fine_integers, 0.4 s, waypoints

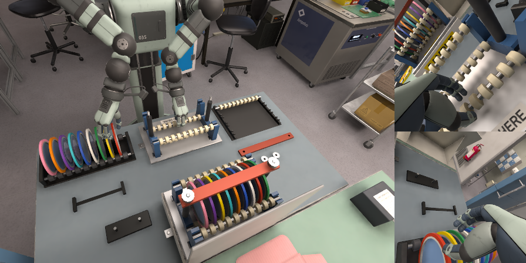R 549 -258 175, 0 1 -100, 64 -77 -1, 32, tips 13 16 105, 20 61 105, 6 62 106, -8 34 55. L 478 0 49, 0 -2 -100, -100 1 0, 29, tips 12 -19 105, 20 -60 105, 5 -60 105, -8 -34 53. Base. Camera 1041 -228 734, -55 32 -77, 41 91 9
54949,-25817,17477,-29449,-10679,16,3244,1273,1645,10492,2007,6116,10520,565,6181,10555,-831,3406,5535,47761,14,4874,22075,-22225,192,2926,1237,-1857,10453,1992,-6038,10519,515,-6048,10504,-815,-3414,5325,0,0,0

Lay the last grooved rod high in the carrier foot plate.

54908,-25720,17561,-29468,-10687,16,3267,1310,1669,10491,2005,6122,10519,562,6188,10551,-829,3419,5519,45463,13371,13623,22096,-22243,52,3148,1225,-1765,10428,1989,-6144,10506,511,-6129,10503,-818,-3381,5525,14,-3,1
